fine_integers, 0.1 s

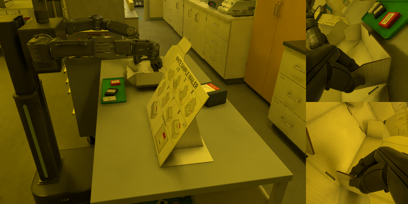R 617 -80 70, 25 -13 -96, 12 99 -10, 0, tips 12 35 104, 20 44 105, 5 45 104, -9 36 47, -18 35 43. L 520 147 65, 8 -18 -98, 0 98 -18, 0, tips 13 -34 104, 20 -42 106, 5 -43 104, -8 -36 47, -18 -35 42. Base. Camera 404 -1365 621, 12 86 -49, 99 -15 -2
61672,-8029,7026,1507,28681,-1687,0,1232,3503,10394,1991,4396,10493,518,4453,10390,-891,3563,4692,-1842,3484,4262,51958,14666,6474,-72,30503,-2731,0,1283,-3401,10375,2016,-4222,10558,511,-4343,10444,-845,-3638,4669,-1833,-3526,4249,0,0,0

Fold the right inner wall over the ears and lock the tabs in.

59944,-8100,5737,1498,28843,-1761,0,1958,7239,7727,1427,2402,9315,329,2530,9159,-863,3539,4712,-1811,3482,4250,51885,14649,5817,-30,30570,-2726,0,2326,-7309,7562,1231,-1823,9127,332,-2474,9163,-860,-3621,4647,-1801,-3525,4245,7,0,0
